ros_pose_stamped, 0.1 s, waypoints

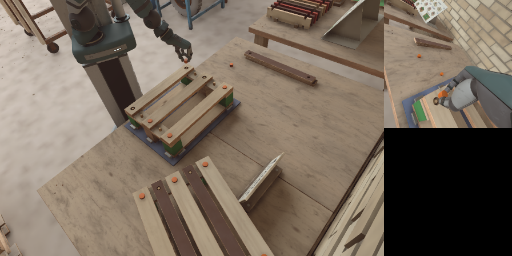R 321 399 1012, 0 1 -100, 58 82 1, 5, tips 16 34 124, 15 62 125, 7 45 63. Base. Camera 1323 185 1738, -62 11 -77, 32 94 -12
pose: {position: {x: 0.3205, y: 0.3990, z: 1.0118}, orientation: {x: -0.303, y: -0.953, z: -0.005, w: 0.001}}
gripper: {position: 0.0050}
thumb: {thumb_x: 0.0157, thumb_y: 0.0336, thumb_z: 0.1242}
index: {index_x: 0.0153, index_y: 0.0624, index_z: 0.1251}
middle: {middle_x: 0.0069, middle_y: 0.0448, middle_z: 0.0632}
base: {forward: 0.0000, left: 0.0000, turn_left: 0.000}

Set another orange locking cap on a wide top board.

pose: {position: {x: 0.3240, y: 0.3948, z: 0.9961}, orientation: {x: -0.305, y: -0.952, z: -0.002, w: 0.000}}
gripper: {position: 0.0000}
thumb: {thumb_x: 0.0172, thumb_y: 0.0483, thumb_z: 0.1193}
index: {index_x: 0.0176, index_y: 0.0475, index_z: 0.1202}
middle: {middle_x: 0.0069, middle_y: 0.0448, middle_z: 0.0631}
base: {forward: -0.0001, left: 0.0000, turn_left: 0.000}
